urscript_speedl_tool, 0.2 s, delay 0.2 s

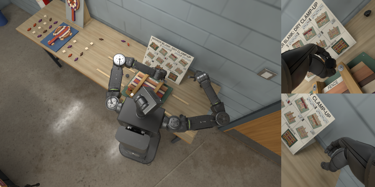R 432 1125 616, 0 100 -1, 34 1 94, 27, tips 12 20 104, 20 59 105, 5 59 105, -8 34 56, -18 33 50. L 186 1200 666, 0 100 0, -57 0 -82, 29, tips 13 -19 104, 20 -61 105, 5 -60 105, -9 -36 47, -18 -35 42. Base. Camera 1355, 0 92 39, 100 0 0

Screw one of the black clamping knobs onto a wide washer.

speedl(in_tool([0.004, 0.010, 0.004, 0.00, 0.00, 0.00]), a=5) # right
rq_move(171) # right
set_thumb([0.000, 0.000, 0.000]) # right
set_index([0.000, 0.000, 0.000]) # right
set_middle([0.000, 0.000, 0.000]) # right
set_ring([0.000, 0.000, 0.000]) # right
set_little([0.000, 0.000, 0.000]) # right
speedl(in_tool([-0.006, -0.008, 0.004, 0.00, 0.00, 0.00]), a=5) # left
rq_move(211) # left
set_thumb([0.000, 0.000, 0.000]) # left
set_index([0.000, 0.000, 0.000]) # left
set_middle([0.000, 0.000, 0.000]) # left
set_ring([0.000, 0.000, 0.000]) # left
set_little([0.000, 0.000, 0.000]) # left
set_base([0.000, 0.000, 0.00])
